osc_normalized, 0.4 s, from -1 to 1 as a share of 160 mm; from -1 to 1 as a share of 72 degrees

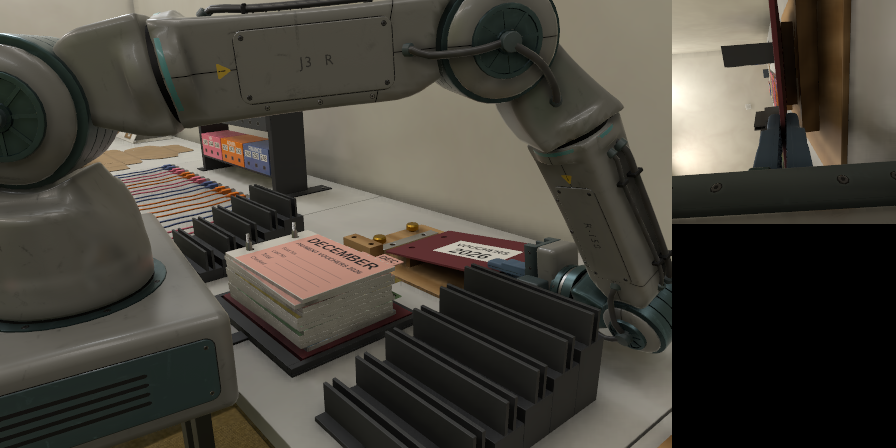R 606 18 50, 0 99 -13, 2 -13 -99, 4. Base. Camera 73 -509 364, 43 85 -31, 88 -47 -5

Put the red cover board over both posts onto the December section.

[0.001, 0.000, 0.060, 0.000, 0.000, 0.000, 1.00, 0.000, 0.000, 0.000]
